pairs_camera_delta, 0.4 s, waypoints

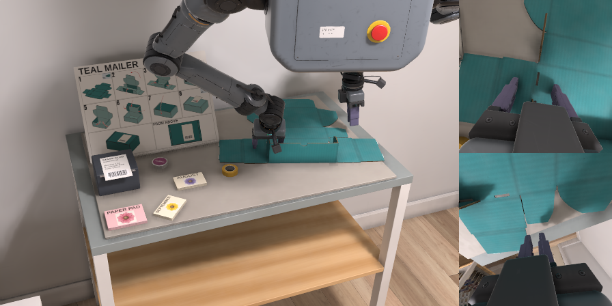R 410 -109 1903, 12 83 55, -8 -54 84, 16. L 122 -31 1854, -1 44 90, 100 -1 1, 70. Base. Camera 1016, 0 -84 -55

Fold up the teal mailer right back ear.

R: position x=+4 y=+30 z=+31 rotation rx=+0.3 ry=+0.0 rz=+0.0 | L: position x=-1 y=+7 z=+5 rotation rx=+0.4 ry=-0.1 rz=+0.1 | base forward=+0 left=+0 turn_left=+0.0
